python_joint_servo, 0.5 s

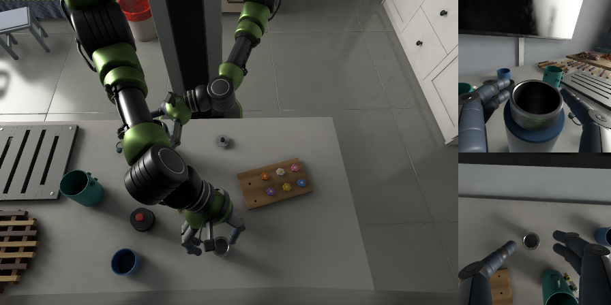R joints -23 37 58 36 -68 90, 708 102 912, 39 6 -92, 16 -99 0, 58, tips 0 -38 145, 12 37 146, -12 37 146. L joints -22 -16 97 87 -58 0, 449 -75 897, 75 -64 -17, -65 -76 0, 80, tips 0 49 146, 12 -47 147, -12 -48 147. Torso joints 658. Base. Camera 789 123 1501, -45 2 -89, 2 100 2
right.servo_j([-0.409, 0.648, 1.017, 0.635, -1.182, 1.569])
right.gripper.move(0.058)
right.move_thumb(0.000, -0.038, 0.145)
right.move_index(0.012, 0.037, 0.146)
right.move_middle(-0.012, 0.037, 0.146)
left.servo_j([-0.387, -0.280, 1.686, 1.517, -1.011, -0.002])
left.gripper.move(0.080)
left.move_thumb(0.000, 0.049, 0.146)
left.move_index(0.012, -0.047, 0.147)
left.move_middle(-0.012, -0.048, 0.147)
torso.move(0.658)
base.move(0.000, 0.000, 0.000)

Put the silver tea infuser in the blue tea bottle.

right.servo_j([-0.457, 0.627, 0.976, 0.561, -1.023, 1.705])
right.move_index(0.012, 0.036, 0.147)
right.move_middle(-0.012, 0.036, 0.147)
left.servo_j([-0.387, -0.281, 1.689, 1.516, -1.011, 0.000])
left.move_index(0.012, -0.048, 0.147)
